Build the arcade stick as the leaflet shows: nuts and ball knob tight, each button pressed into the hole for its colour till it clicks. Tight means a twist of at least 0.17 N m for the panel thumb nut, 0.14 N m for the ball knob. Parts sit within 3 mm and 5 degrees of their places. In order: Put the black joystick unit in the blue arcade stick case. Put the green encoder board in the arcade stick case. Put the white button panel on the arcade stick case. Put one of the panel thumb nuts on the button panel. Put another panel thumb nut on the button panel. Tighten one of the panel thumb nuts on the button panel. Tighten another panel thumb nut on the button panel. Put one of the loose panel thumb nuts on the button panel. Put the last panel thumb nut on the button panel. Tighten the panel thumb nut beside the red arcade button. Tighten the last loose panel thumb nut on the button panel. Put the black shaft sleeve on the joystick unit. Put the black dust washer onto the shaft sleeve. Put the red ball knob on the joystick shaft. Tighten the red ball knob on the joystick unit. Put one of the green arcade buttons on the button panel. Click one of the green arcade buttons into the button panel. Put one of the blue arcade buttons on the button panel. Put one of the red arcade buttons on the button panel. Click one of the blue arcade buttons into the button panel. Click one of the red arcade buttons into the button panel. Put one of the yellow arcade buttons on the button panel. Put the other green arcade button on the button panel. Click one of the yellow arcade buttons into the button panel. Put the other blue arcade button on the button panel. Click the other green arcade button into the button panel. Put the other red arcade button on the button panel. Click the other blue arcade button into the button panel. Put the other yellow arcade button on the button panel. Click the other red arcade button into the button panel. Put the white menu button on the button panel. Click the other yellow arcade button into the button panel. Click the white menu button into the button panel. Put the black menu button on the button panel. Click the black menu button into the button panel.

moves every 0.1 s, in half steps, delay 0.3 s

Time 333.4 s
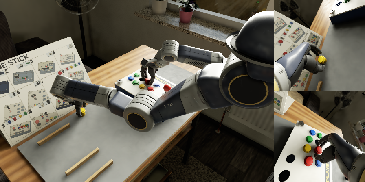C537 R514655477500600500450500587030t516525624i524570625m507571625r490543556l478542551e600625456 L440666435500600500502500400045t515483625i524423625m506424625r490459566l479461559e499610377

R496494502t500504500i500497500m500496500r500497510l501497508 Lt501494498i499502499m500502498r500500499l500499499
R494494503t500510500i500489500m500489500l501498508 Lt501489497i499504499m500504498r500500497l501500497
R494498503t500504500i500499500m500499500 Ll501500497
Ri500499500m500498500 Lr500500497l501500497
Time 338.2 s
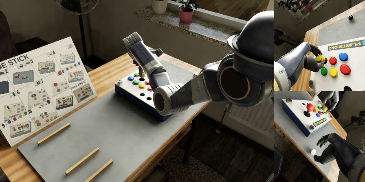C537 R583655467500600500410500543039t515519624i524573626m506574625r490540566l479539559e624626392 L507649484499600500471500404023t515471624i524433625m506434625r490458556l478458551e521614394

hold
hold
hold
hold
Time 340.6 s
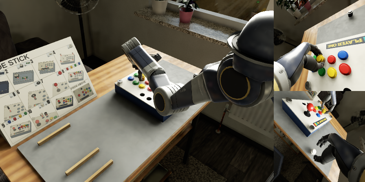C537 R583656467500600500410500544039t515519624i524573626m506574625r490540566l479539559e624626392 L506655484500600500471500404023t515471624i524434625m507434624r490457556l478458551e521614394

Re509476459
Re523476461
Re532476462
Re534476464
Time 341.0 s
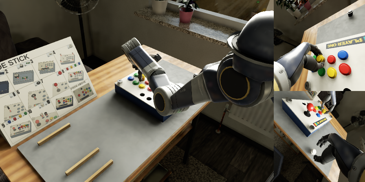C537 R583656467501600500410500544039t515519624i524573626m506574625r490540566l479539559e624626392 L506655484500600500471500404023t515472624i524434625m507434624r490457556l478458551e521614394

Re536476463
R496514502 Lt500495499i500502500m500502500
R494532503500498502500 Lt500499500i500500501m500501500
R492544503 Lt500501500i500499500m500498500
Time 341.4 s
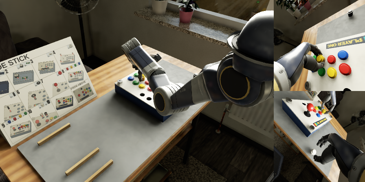C537 R583656467500600500410500544039t515519624i524573626m506574625r490540566l479539559e629626394 L506655484500600500471500404023t515472624i524434625m507434624r490457556l478458551e521614394

R494546503 Lt500503500i500497500m500497500
R496540500 Lt500504500i500496500m500496500
R496528500 L495512505i500496500
R494516501t500508500i500490500m500491500 L495510505
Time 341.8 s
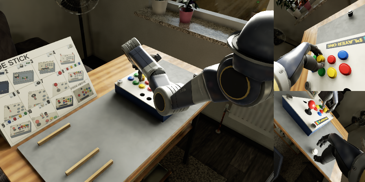C537 R582660467500600500410500543039t515519624i524573626m506574625r490540566l479539559e631625394 L506655484500600500471500404025t515473624i524433626m507434625r490457556l478458551e521614394

R494510501t500512500i500488500m500488500 L495510505t500502500m500499500r500501502l500501501
Rt500511500i500493500m500492500 L497506506r500500504l501503503
Rt500504500i500496500m500495500 L497502506m500499500r500501504l500501504
Rt500499499i499497499m500499499 L495500505t500494500i500509500m499508500r500502508l501502508
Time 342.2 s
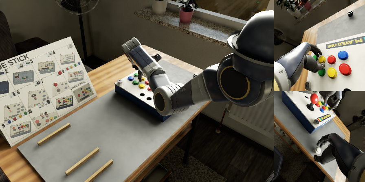C537 R582667467500600500410500543036t515521624i524571626m506572626r490540566l479539559e632625393 L506655484500600500471500404033t515477624i524428626m507429625r490457556l478458551e521614394

Rt500503499i499494499m500497499r500500499 L495500505t500496500i500504500m499503500
Rt501509498i499493498m500496498r500500497l501500498 L495502507t500493499i499503499r500501503l501500503
R496504500500502500500t501508498i499496499m500497499 Lt500497500i500505500m500503500r500500501l500500501
R496502500t501509498i499495499m500497499r500500497l501500497 L495512507t500496500i500505500
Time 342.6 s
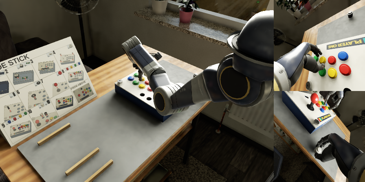C537 R582667467500600500410500543019t515529624i524563626m506563626r490540566l479539559e632625393 L507653484500600500471500404032t515477625i524430626m507430625r490458562l478460556e521613394

R496496500r500500497 L495514507t500497500i500505500m500504500
R496488500498498500500t501507498l501500497 L495518507t500496500m500504500
R494478503r500500497 L495522507t500497499i500503499m500501499
R494472503 L495526507t500498500i500501500m500502500
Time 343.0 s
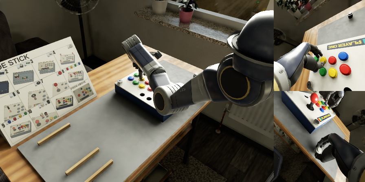C537 R582667467500600501410499544017t515530624i524562626m506561625r490540563l479539557e632625392 L507652484500600500471500404021t515471624i524436626m506434625r490459565l479461559e521613394

R496470500r500501497l500501498 L495528505t500498500i500502500m500501500
R496478500 L495528505t500494498i500503499m500503499r500500498l500499498
R494492503 L495532505t500495498r500500497l501500497
Rr500501499l500501499 L495532505t500495498m500503499l501500497
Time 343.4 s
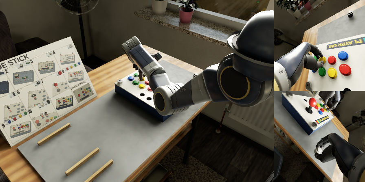C537 R582662467500600500410500543017t515529624i524561626m506561625r490540560l480539554e632625394 L507654484500600500471500404013t515467624i524440625m506438625r490459566l479461560e521614394

Lt500495499r500500497l501500498
Ll500499498
Rr499501499l500501499 L495530505496500498500r500499498
hold
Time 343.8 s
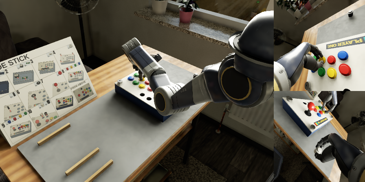C537 R582658467500600500410500543017t515529624i524561626m506561625r490541558l479540552e632626395 L507655484500600501471501404011t515466623i524441625m506439624r490459563l479461557e521613394

L494532503
R484496500 L494516503t500497500i499501500m500501500
R465482494 L494488503t500505501i500493501m500494501r500500502l500500502
R446468488 L486466484500494500500t500514501i501485501m500487500l500501504
R429456482 L471462447500486500500t500518501i500483500m500485500l500501504
R421452477 L462466420500482498500i500489500r500500502
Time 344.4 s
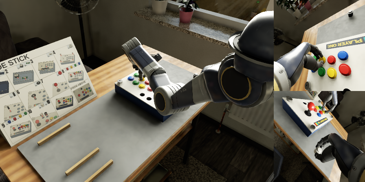C537 R581657467500600500410500543017t515529624i524561626m506561625r490542556l478542551e632626395 L507655484500600500471500404011t515466623i524441625m506439625r490459561l479460555e521613395

R417452478500498500500 L455470413500480498500
R413456480 L453478413498480498500i500499500r499500502
R411458481 L453482415498480500500
R411462479 L455482415498480500500r500501501
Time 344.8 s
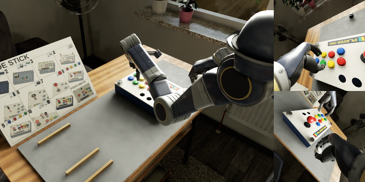C537 R570649464500600500410500543017t515529624i524561626m506561625r490542556l478542551e631630404 L503647476499600501477500403039t515480624i524426625m506426625r490459563l478461559e522619387

R413464476 L455482411498480498500r500501501
R411468477500498502500 L455484411498480498500
R407474477 L455486411498480500500
R404486475 L455488411498480500500
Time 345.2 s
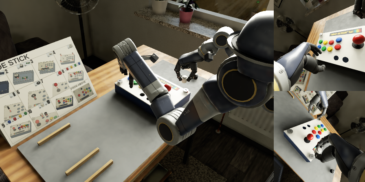C537 R549637458500600500409500542017t515529624i524561626m506561625r490542556l478542551e624634425 L494640453500600501495501400045t515484624i524423625m506423625r490459565l478461559e524626376

R404500475500498500500 L455488409498480498500
R413524478t502509498i499494498m500496499 L453490409498480498500
R425552483t502510498i499493498 L453492411500480500500
R448568488500498502500t502511497m500495498r500501499 L460498420500482500500
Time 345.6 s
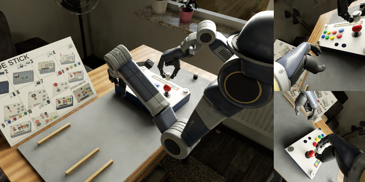C537 R530631452500600500409500542017t515529624i524561626m506561625r490542556l478542551e609631444 L485636433500600501510501401045t515484624i524423625m506423625r490460565l478461559e527629368

R471568495 L468506435498486500500
R488558499 L479508458498490498500
R494544501 L488506485
R496530502t501509498i499494498m499497499
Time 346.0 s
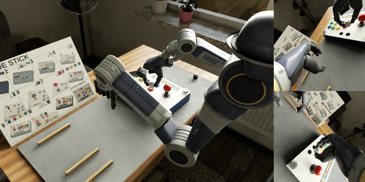C537 R515640448500600500409500541016t515529624i524561626m506561625r490543556l478542551e602629447 L476634413500600501525501403045t515484624i524423625m506423625r490460565l478461559e529630362

R497520504t501507499i499495498m499498499
R496512502
Rm500498499
Rt501508498
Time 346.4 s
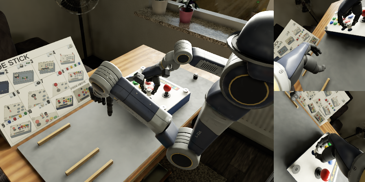C537 R513649447500600500409500541016t515530624i524561626m506561625r490543556l478542551e605630444 L474635407501600500529500404045t515484624i524423625m506423625r490460565l478461559e529631361

R498506502
hold
hold
hold
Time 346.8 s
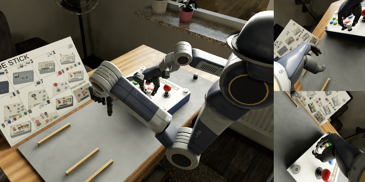C537 R513650447499600500409499541017t515529624i524561626m506561625r490543556l478542551e606630444 L474635407501600500529500404045t515484624i524423625m506423625r490460565l478461559e529631361

hold
hold
L497502504
R496506502
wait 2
R496510500
R496516500
R498518500
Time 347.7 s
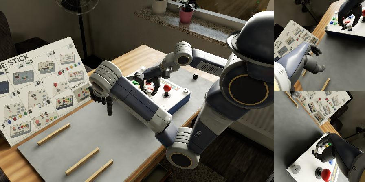C537 R513650447499600500409499541017t515529624i524561626m506561625r490543556l478542551e606630444 L474635407501600500529500404045t515484624i524423625m506423625r490460565l478461559e529631361

R498518502
R496516502
R496516502
R496518502
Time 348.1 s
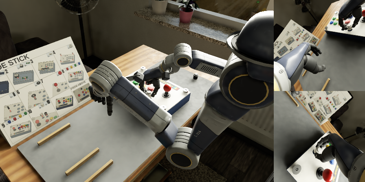C537 R513652447499600500409499541017t515529624i524561626m506561625r490543556l478542551e606631443 L474635407501600500529500404045t515484624i524423625m506423625r490460565l478461559e529631361

R496516502
R496512500
hold
hold
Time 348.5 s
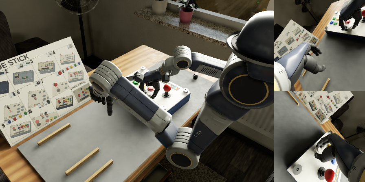C537 R514654447499600500409499541017t515529624i524561626m506561625r490543556l478542551e607631442 L474635407501600500529500404045t515484624i524423625m506423625r490460565l478461559e529631361

hold
Rt500504499i500498499m500499499
Rt501500500i500499500m500499500
Rt500498500i500502500m500501500
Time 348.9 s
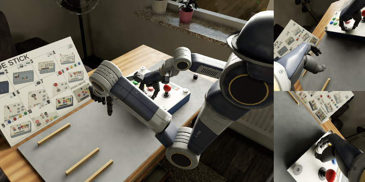C537 R513655447499600500409499541017t515529624i524561626m506561625r490543556l478542551e608631442 L474635407501600500529500404045t515484624i524423625m506423625r490460565l478461559e529631361

Rt500497500i500503500m500503500
R496504502t500497500i500504500m500504500
Rt500496500i500507500m500506500r500499502l500499501
R498502502t500498500i500505500r501497503l501497503
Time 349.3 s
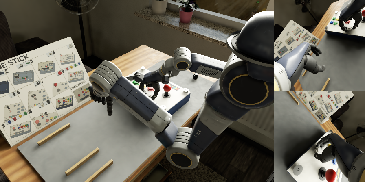C537 R513655447499600500409499541020t515527624i524563626m506562625r490543556l478542551e608631442 L474635407501600500529500404045t515484624i524423625m506423625r490460565l478461559e529631361

R498500500m500503501r500499505l501498505
R498498500m500502501r500499503
R496494500t500506500i500495500m500497500r500499507l500500506
R496494502t500512500i500488500m500489500
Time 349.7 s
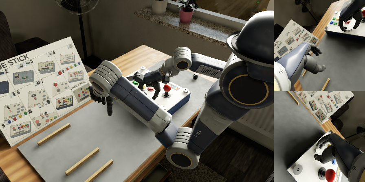C537 R514655447499600500409499541030t515524624i524569626m506568625r490541558l479539553e608631442 L474635407501600500529500404045t515484624i524423625m506423625r490460565l478461559e529631361

R496498502t501505499i499497499m500497499r500500503l500500502
R496502502t500502500i499496500m500498500r500500501l500500501
Rt501500500i500498500m500499500
Rt500505499i500495499m500496499l501500500
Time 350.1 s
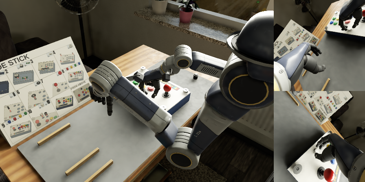C537 R514653447499600500409499541016t515532624i524562626m506562626r490540565l479539559e607631442 L474635407501600500529500404045t515484624i524423625m506423625r490460565l478461559e529631361

R496508500t500502500i500496500m500497500
R496514500i500499500m501500500
R496518502t500504499i500498499m500499499r500501499l500500499
R496520502t500499500i500499500m501500500r500501500l499500500
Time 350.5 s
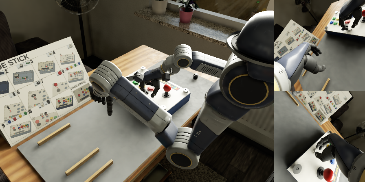C537 R514652447499600500409499541010t515534624i524559625m506560625r490540566l479539559e607631443 L474635407501600500529500404045t515484624i524423625m506423625r490460565l478461559e529631361

R496520502t500503499i500498500m500498500
R496520500t500505499i499497500m500497500r500500498l500501498
R498522500r500500497 L495504505500500500500
R498522502t501505499m500499499l501501497
